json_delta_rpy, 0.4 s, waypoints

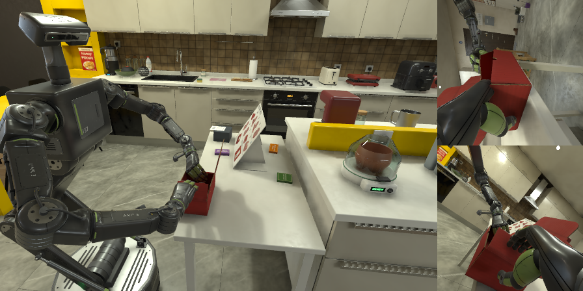R 464 -92 826, 7 64 -76, 8 76 65, 51, tips 15 13 124, 21 78 125, 4 80 125, -12 81 121, -27 83 109. L 503 119 764, 67 -27 -70, 19 96 -19, 4, tips 10 -33 123, 19 -52 124, 3 -52 125, -13 -54 122, -28 -57 109. Base. Camera 630 -802 1394, -5 90 -43, 100 7 2

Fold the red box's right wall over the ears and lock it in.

{"right": {"position": {"x": 2.2, "y": 10.9, "z": -12.3}, "rotation": {"roll": -1.0, "pitch": 0.2, "yaw": 0.5}, "grip": 0.39, "thumb": {"thumb_x": 0.1, "thumb_y": 9.2, "thumb_z": -0.5}, "index": {"index_x": -0.5, "index_y": -5.5, "index_z": -0.4}, "middle": {"middle_x": 0.0, "middle_y": -6.3, "middle_z": 0.0}, "ring": {"ring_x": 0.0, "ring_y": -8.4, "ring_z": 0.0}, "little": {"little_x": -0.6, "little_y": -8.3, "little_z": 0.0}}, "left": {"position": {"x": -2.5, "y": -1.8, "z": -16.6}, "rotation": {"roll": 0.0, "pitch": -1.7, "yaw": -0.7}, "grip": 0.00, "thumb": {"thumb_x": 8.6, "thumb_y": -32.2, "thumb_z": -14.7}, "index": {"index_x": 0.2, "index_y": 15.7, "index_z": -7.5}, "middle": {"middle_x": 1.2, "middle_y": 8.5, "middle_z": -4.3}, "ring": {"ring_x": 1.0, "ring_y": 5.4, "ring_z": -2.3}, "little": {"little_x": 0.8, "little_y": 1.5, "little_z": -0.4}}, "base": {"forward": 0.2, "left": 0.0, "turn_left": 0.0}}
